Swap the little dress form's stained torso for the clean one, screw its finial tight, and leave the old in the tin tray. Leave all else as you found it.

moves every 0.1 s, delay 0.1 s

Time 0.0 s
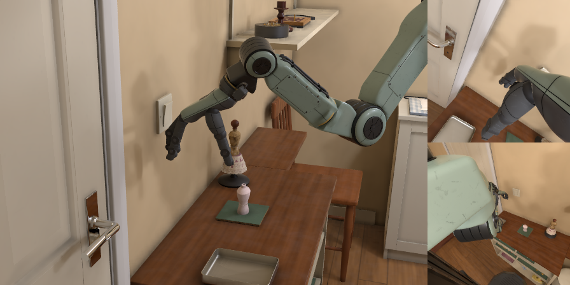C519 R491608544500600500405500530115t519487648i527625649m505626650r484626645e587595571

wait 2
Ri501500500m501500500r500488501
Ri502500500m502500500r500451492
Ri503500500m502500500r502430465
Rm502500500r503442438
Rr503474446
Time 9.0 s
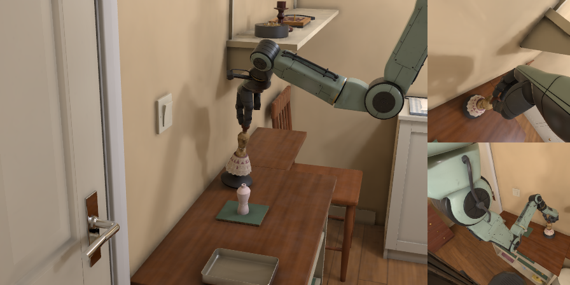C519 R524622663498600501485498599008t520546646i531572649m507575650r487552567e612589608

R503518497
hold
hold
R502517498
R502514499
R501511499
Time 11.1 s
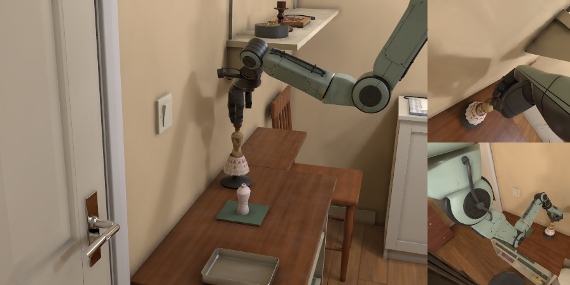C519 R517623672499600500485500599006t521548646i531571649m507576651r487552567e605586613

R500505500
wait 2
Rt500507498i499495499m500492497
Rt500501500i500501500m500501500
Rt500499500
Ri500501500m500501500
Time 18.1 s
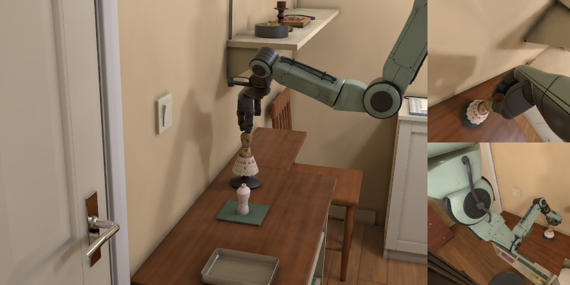C519 R525629670500600500485500599008t519542648i531570649m508569649r487552567e613589610

Rt502516495i498490496
Rt502514496i498491497m499493497
R501499500t501507498i499496499m500497499
Rt500500499i499500500m501500500
R501499499t500499500i500500499m500501500
Ri500500499
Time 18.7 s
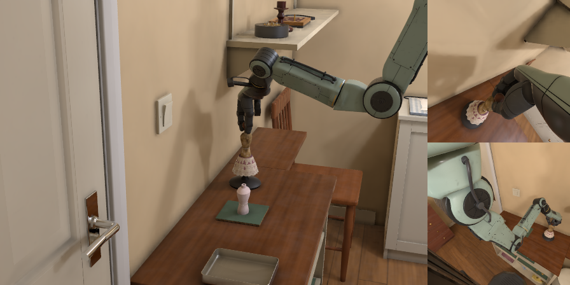C519 R525629671500600500485500599010t519541648i531571650m508570650r487552567e613589610

Rt500499500i500500499m500501499
Rt500499500i500501500m500501499
Rt500495500i499505500m500506499r500499501
Rt500491500i500509500m500512499r500498506
Rt500489501i499513500m500516500r500497508
Ri499509501m500510501r500497508
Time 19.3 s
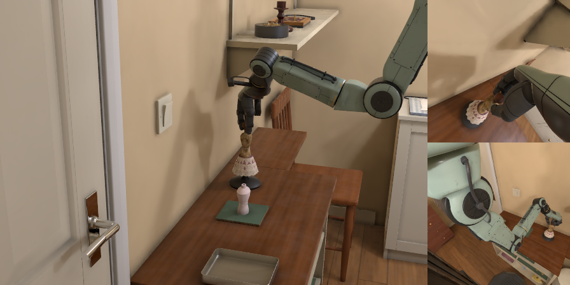C519 R525629670500600500485500599027t519533648i531579649m508580649r487550571e613589610

Ri499503501m500502501r500499506
Ri500499500r500500504
R500499502498501500500
R498496504496502499500m500499500
R497494505493505499500
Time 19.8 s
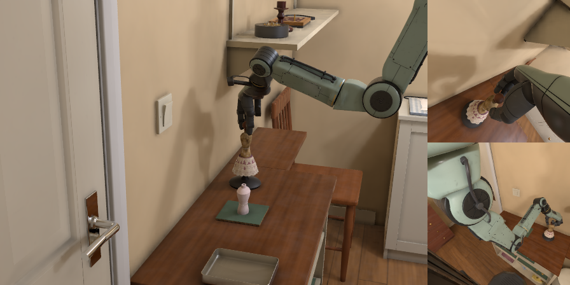C519 R525628671500600498486502599038t519527649i531584650m508585650r487549579e612589611

R499494504489507499500
R500496503486509499500
R500498503485510499500
R500499503487509499500
R501499503489507500500
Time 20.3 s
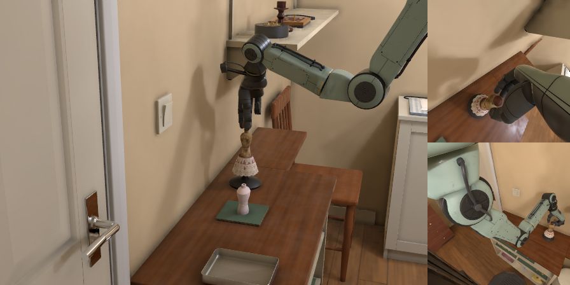C519 R524626672499597476501524597038t519527649i531584650m508585650r487549579e604584618

R500500502492505500500
R500500501496502500500
R500499500499501500500
hold
hold
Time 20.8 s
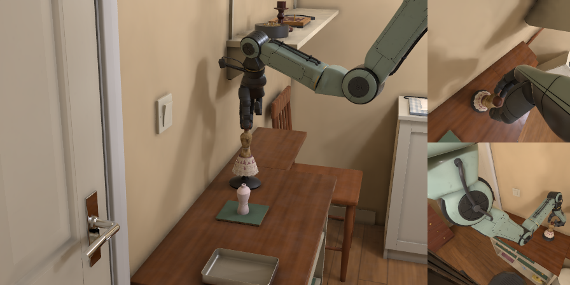C519 R524626672497594466507534594038t519527649i531584650m508585650r487549579e601582622

R500500500499500500500
hold
R501500500500500500500
hold
R502501499
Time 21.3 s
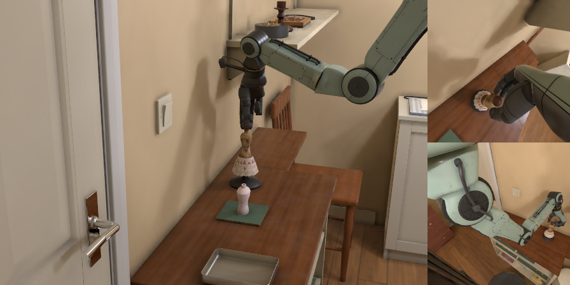C519 R525626672497594466507534594038t519527649i531584650m508585650r487549579e601582622

hold
hold
R500499500
hold
Rt501503500i500498500m500498500
Rt501507500i500495500m500494500
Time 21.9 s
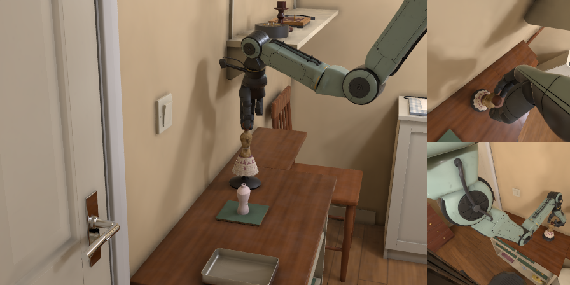C519 R525626672497594466507534594038t519527649i531584650m508585650r487549579e602582622

Rt500509500i500492500m500491500
Rt500511500i500490500m500490500
Rt500505500i500495500m500495500
Rt500499500i499500500m500495500
Rt501510497i499495498m500496498r500500499
Rt502520493i499490497m499492496r500500496
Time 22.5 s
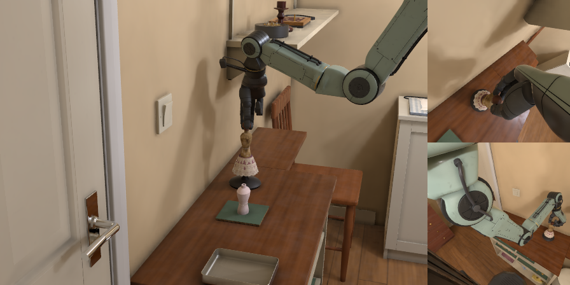C519 R525626672497594466507534594021t519535649i530577650m508574651r487549579e602582622

R500500500500496500500i499491497
R499500500500483500500r500500496
R498499501500470500500t502517495r500500497
R498499500500464500500r500500497
R498499500500464501500t502519494i499490497m500493497r500501497
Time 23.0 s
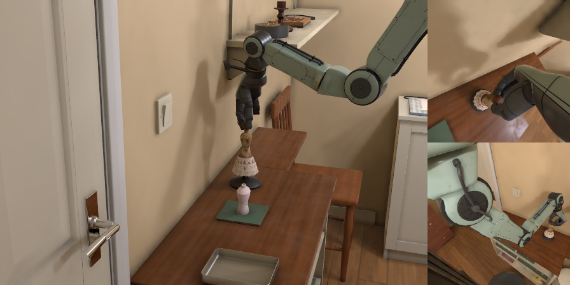C519 R525626672509594467478534591017t520538648i531576650m507573649r487549573e603583622

R498500499500464501500t502522493i498488497m500492497r500501497
R498500499500463500500t502524492i498487496m500491496r500501497
R498499498500463500500r500501497
R498499498499464500500
R498500498499464500500m500490496r500501498
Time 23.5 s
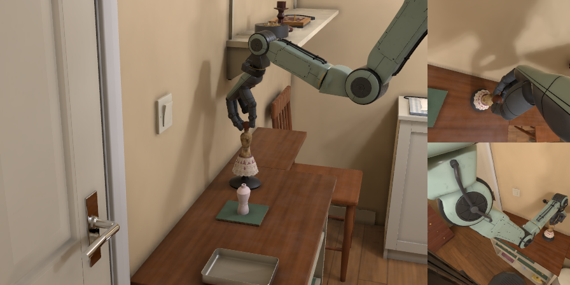C519 R525626672528594480424534555017t519539648i531576650m508573649r487550569e604583624

R499499497500464501500
R499499497500463501500
R500500497500463500500
R500500497499464500500
R501499497499464500500
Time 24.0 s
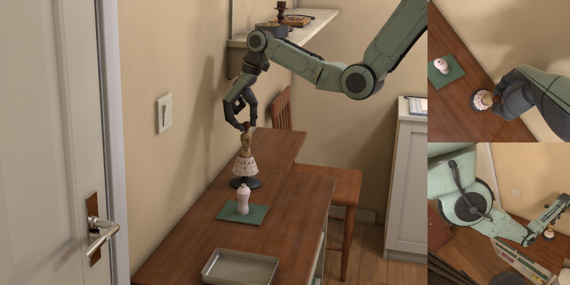C519 R525626672534594503406534493017t519538648i531575650m508573649r487551567e602581628

R501500497500464499500
R501500497500464499500
R502500497499463500500
R502500498499463500500
R502500498500464500500
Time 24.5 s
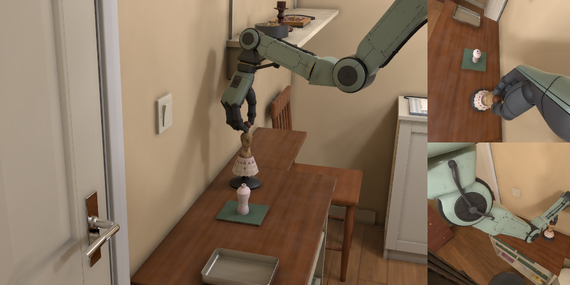C519 R525626671524594524433534434017t519538648i531575650m508573649r487551567e597577632

R503500498500464500500
R503500498500464499500
R502500499500467499500
R502500500500481499500
hold
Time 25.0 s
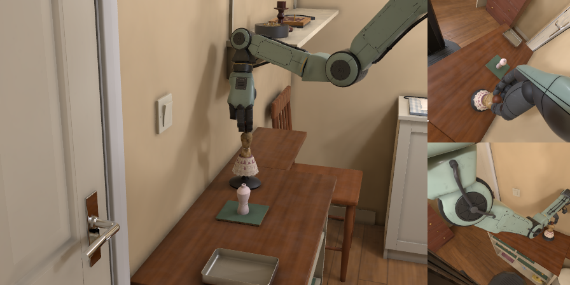C519 R525626671504594534487534407017t519538648i531575650m508573649r487551567e592573633

R501500499500500500500
hold
hold
Rt501517495i499491497m500493497
Rt500505499i500497499m500498499
R501500500500503500500t500499500i500501500m500501500
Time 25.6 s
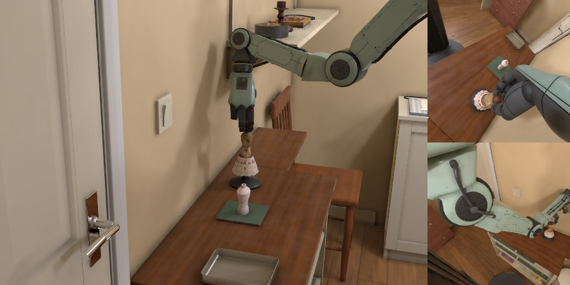C519 R525626671504594534489534407017t519538648i531575650m508573649r487551567e592573633

R500500500500507500500
R500500500500518500500t501500500i500501500m500501500
R499500501500530500500t501500500i500501500m500501500
R499499501500536500500t501498500i500504500m500503500
R498499502500538500500t501494499i500506500m500507499r500499504
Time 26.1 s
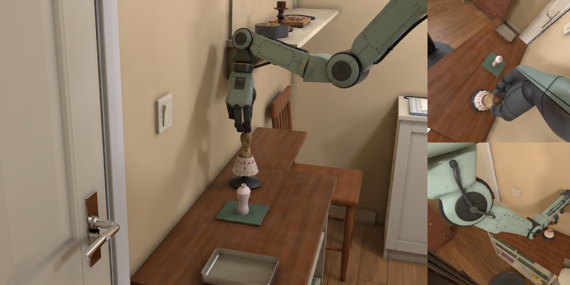C519 R525626671513594532465534413022t519535649i531577650m508576650r487551567e593574633

R498500502500537501500m500508499r500499506
R498500502500537501500t500497500m500505500r500499506
R498499502501537500500m500501501r500499507
R499500502501536500500r500499506
R500500502500535501500r500499505
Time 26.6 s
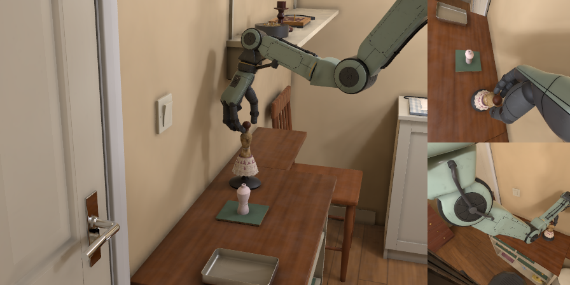C519 R525626671531594516417535457034t519530648i531583650m508584649r487550575e598578631

R500500502500536501500
R500500502500536500500
R500500502500536500500
R500500502501536500500
R501500502501535500500
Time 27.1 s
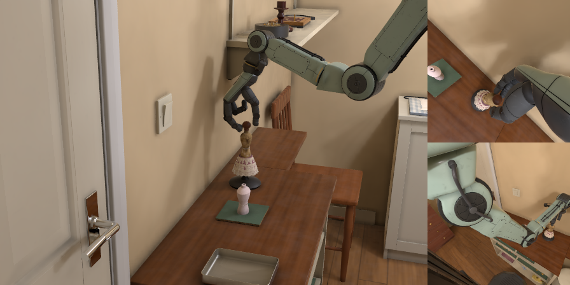C519 R525626672533594492408534520034t519530649i531583650m508583650r487549580e603581627

R501500501500535500500
R501500501500536500500
R501500502501536500500
R502500501500536499500
R502500500500536499500
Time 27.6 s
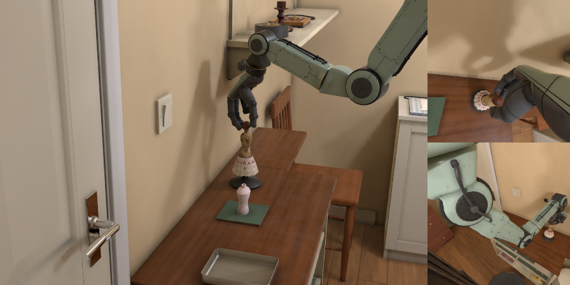C519 R525626672521594473442534574034t519530649i531583650m508583650r487549580e604583623

R502500500500536500500
R502500500500536500500
R502500500500533499500
R501500500500520499500
hold
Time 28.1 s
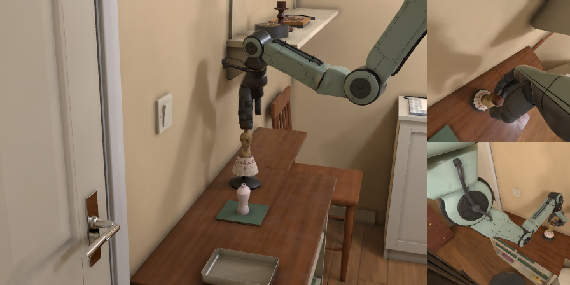C519 R525626672499594465502535594034t519530649i531583650m508583650r487549580e602583622

R500500501501501500500
hold
hold
hold
hold
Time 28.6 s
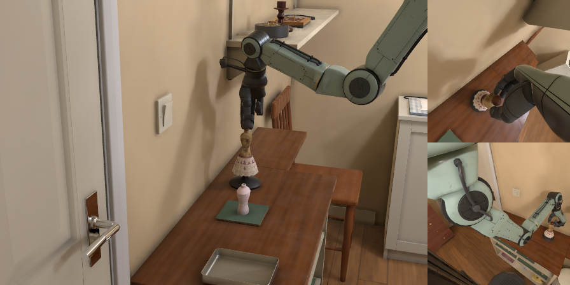C519 R525626672497594466508534594034t519530649i531583650m508583650r487549580e602582621

R499500500
hold
hold
R500501499
hold
R500500500
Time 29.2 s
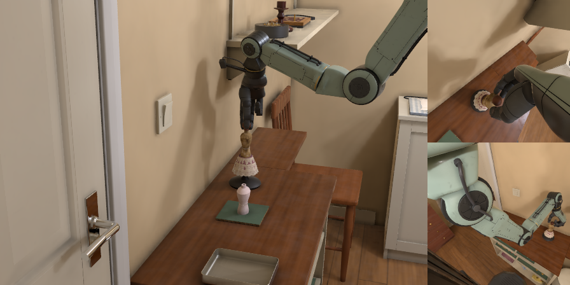C519 R525626672497594466508534594034t519530649i531583650m508583650r487549580e602582621

Rt500503500i500497500m500496500
Rt500507500i500494500m500493500
Rt500510500i500491500m500490500
Rt500504500i500495500m500495500
Rt500498500i500495500m500495500
Rt500504499i499499500m500498499
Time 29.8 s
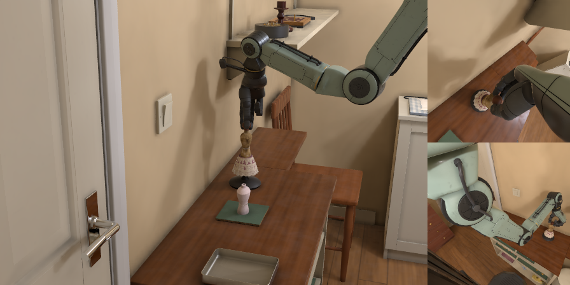C519 R525626672497594466508534594020t519536649i531576650m508575650r487549580e602582621

Rt501510497i499496499m500496498r500500498
Rt501517496i499494498m500494497r500500496
R499500499499491500500t502517495
R498500500499476500500i499493498m500493498r500500496
R498500500500467500500t501515496m500493497r500500497
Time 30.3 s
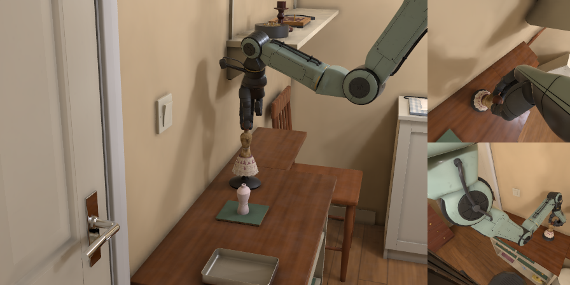C519 R525626671499594466502534594018t520537648i531575650m508574650r487549576e602582622

R497499500500464500500r500500497
R497499500500463500500r500501497
R497500499500464501500
R498500498500464501500r500501497
R498499498500464501500
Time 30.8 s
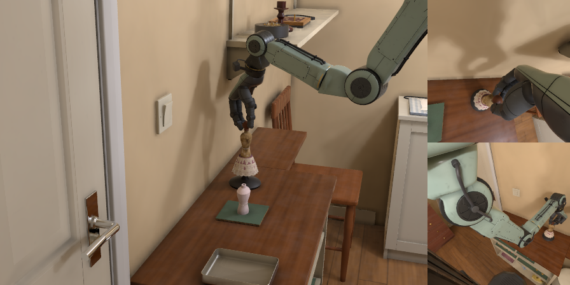C519 R525626672521594473443535575017t520537649i531574650m508573650r487549571e604583623

R498500498500463501500r500501497
R498500498500463500500
R499499498500464500500
R499500498499464500500
R499500497499464500500
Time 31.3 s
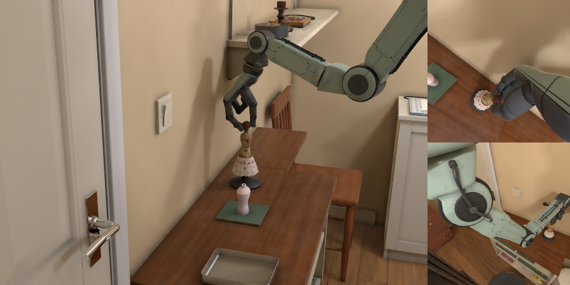C519 R525626672534594493408534520017t520537649i531574650m508574650r487551568e603581627

R500499497500464500500
R501500497500464500500
R501500497499463500500
R501499497499463500500
R501499498500464500500
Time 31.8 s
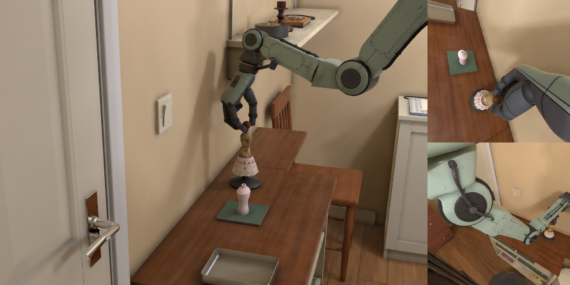C519 R524626671530594516417534456017t520537649i531574650m508574650r487551568e598578631

R501500498500464500500
R502499498499464500500
R502499498499464500500
R502500498500464499500
R502500499500472499500
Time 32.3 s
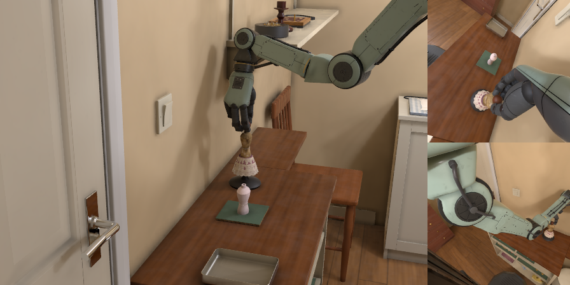C519 R524626671512594532465534413017t520537649i531574650m508574650r487551568e593574633

R501499499500487500500
R501499499500497500500
hold
hold
Rt500507498i499496499m500496499
R500500499500501500500t500499500i500499500m500499500
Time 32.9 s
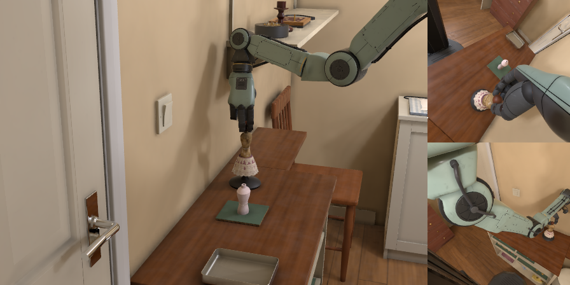C519 R524626671504594534489534407017t520537649i531574650m508574650r487551568e591573633

R500500499500502500500i500501500m500501500
R500499500500506500500
R499500501500518500500t500501500i500502500m500502500
R499500501500530500500t501500500
R499500501500535500500t501496500i500505500m500505500r500500501
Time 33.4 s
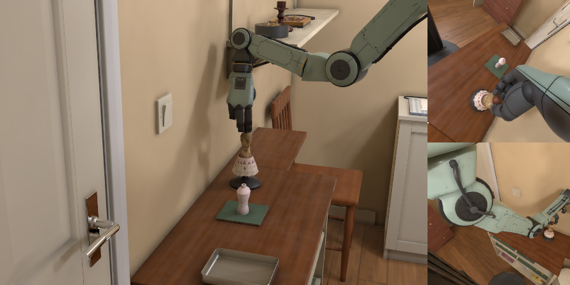C519 R524626671509594533476534409022t519535649i531576650m508575650r487551568e592573633

R498500501500536500500t500493500i500506500m500507500r500498506
R498499501500536501500t500495500r500499506
R499500502500536501500t500498500r500499507
R499500502500536500500i499501500r500499506
R499500502500536500500r500499505
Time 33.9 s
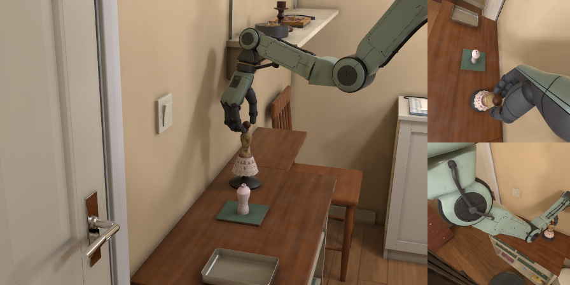C519 R524626671528594520424534445034t520529649i531582650m508583650r487549574e597577632

R499500502501536500500
R500500502501535500500
R500500502500535500500r500500501
R500500502500536501500
R501500501501536500500
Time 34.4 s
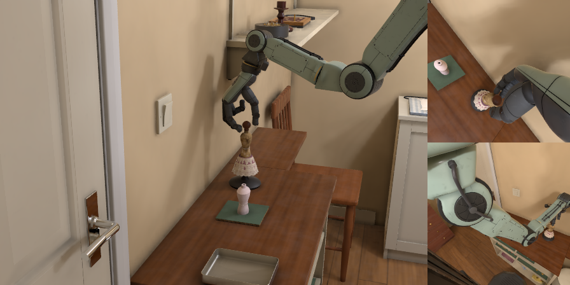C519 R524626672534594497406535507034t520529649i530583650m508583650r487548579e602581628

R501500501501536500500
R501500502500536500500
R501500502500536500500
R501500501500536500500
R502500501500536500500
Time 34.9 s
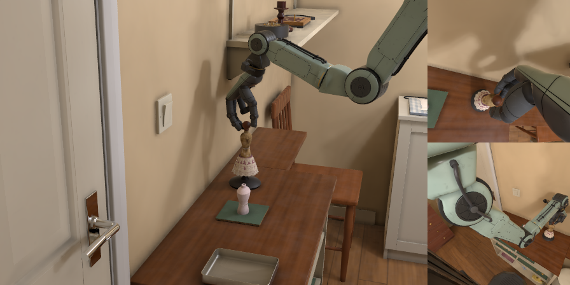C519 R525626672524594476433534565034t520529649i530583650m508583650r487548580e604583624

R502500501500536499500
R502500500500535499500
R502500500501535499500
R502500500501534500500
R501500500500521500500
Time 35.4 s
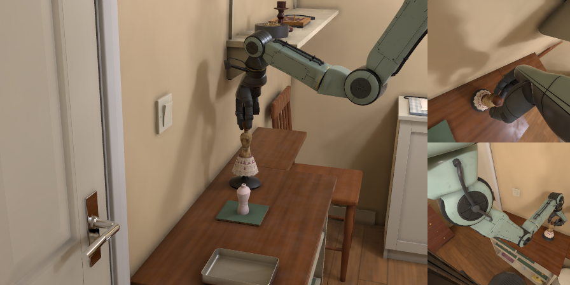C519 R525626672504594466490534593034t520529649i530583650m508583650r487548580e603583622

hold
hold
hold
Rt500504500i500495500m500496500
Rt500508500i500492500m500493500
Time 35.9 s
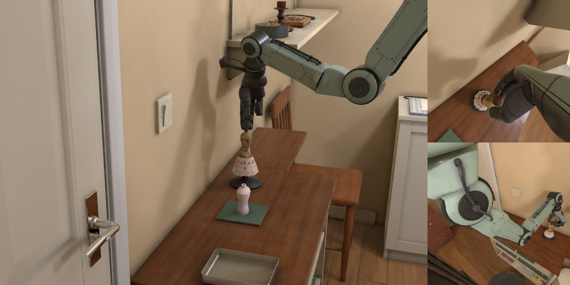C519 R525626672497594466507534594034t520529649i530583650m508583650r487548580e602582622

Rt500510500i500492500m500490500
Rt500505500i500494500m500494500
Rt500499500i500498500m500495500
Rt500506498i500496498m500498498r500500499
Rt501513496i499494497m500496497r500500497
Rt501518495i499492497m499494497r500500496
